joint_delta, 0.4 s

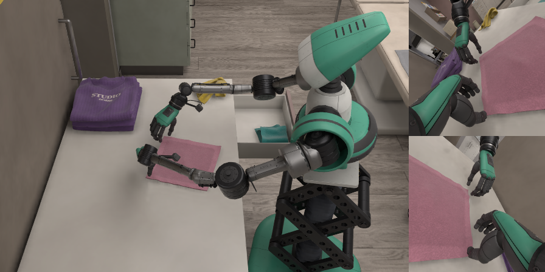R joints 59 12 -39 55 63 -60 -50, 659 -47 838, 16 5 -99, 43 90 11, 45, tips 15 17 124, 21 77 125, 4 77 125, -13 78 121, -28 79 109. L joints 72 29 -68 51 103 -56 -67, 655 146 842, 15 -5 -99, -31 95 -9, 45, tips 15 -16 125, 21 -77 125, 4 -77 125, -13 -78 122, -28 -79 109. Torso joints 253. Base. Camera 134 1310 2139, 19 -72 -67, -97 -26 1

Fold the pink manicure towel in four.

R474522491580402506716499t499500500i500500500m500500499r500500500l500499500 L501564458627404583784499t500500500i500500500m500500500r500500500l500500500 B500500500
